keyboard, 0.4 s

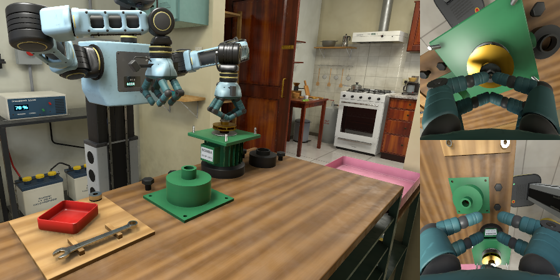R -130 126 812, 1 100 0, -69 1 73, 19, tips 19 -18 109, 19 18 109, -19 18 109, -19 -18 109. L 61 192 977, 0 100 0, 95 0 32, 3, tips 19 10 108, 19 -9 108, -19 -5 108, -19 5 108. Base. Camera 1253, 1 25 97, 100 -3 0

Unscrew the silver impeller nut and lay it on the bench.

L> d6 w6 q29 x3
